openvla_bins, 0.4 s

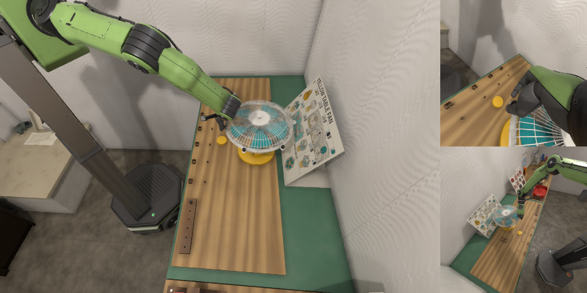R 2 -88 925, 4 60 80, -16 -79 59, 10, tips 15 29 124, 15 65 125, 7 44 72, -10 40 66. Base. Camera 887, -7 -61 -79

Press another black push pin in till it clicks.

130 124 117 142 125 135 29 128 128 128 128 128 128 128 128 130 128 128 128 128 128 128
